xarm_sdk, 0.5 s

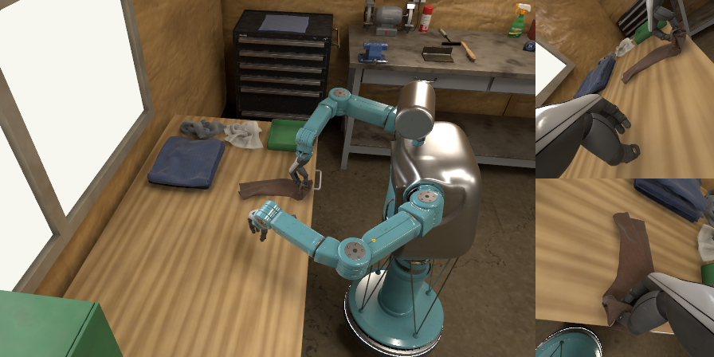R 481 -72 880, -49 26 -83, 73 -39 -55, 0, tips 14 44 121, 21 57 125, 3 57 124. L 619 240 903, 0 0 -100, -57 82 0, 31, tips 15 -24 124, 21 -70 125, 4 -70 125. Base. Camera 444 1211 1979, 11 -76 -64, -99 -15 1
right.set_servo_cartesian([480.9, -72.4, 879.6, -146.3, 0.0, 61.7])
right.set_gripper_position(0)
right.move_thumb(13.9, 43.8, 121.5)
right.move_index(20.7, 56.9, 124.9)
right.move_middle(3.3, 56.9, 124.5)
left.set_servo_cartesian([618.9, 239.8, 902.5, 180.0, -0.1, -144.9])
left.set_gripper_position(276)
left.move_thumb(14.7, -23.9, 124.2)
left.move_index(20.8, -69.9, 125.3)
left.move_middle(3.7, -70.1, 125.1)
base.move(0.0, 0.0, 0.0)

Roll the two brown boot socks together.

right.set_servo_cartesian([494.8, -80.8, 873.5, -131.1, 0.2, 61.8])
right.move_thumb(19.9, 72.9, 105.0)
right.move_index(19.7, 33.4, 113.5)
right.move_middle(4.6, 45.6, 119.2)
left.set_servo_cartesian([618.8, 239.6, 902.3, 180.0, -0.1, -144.9])
left.set_gripper_position(278)
left.move_thumb(14.9, -23.7, 124.2)
left.move_middle(3.8, -69.4, 125.1)
base.move(0.1, 0.0, 0.0)
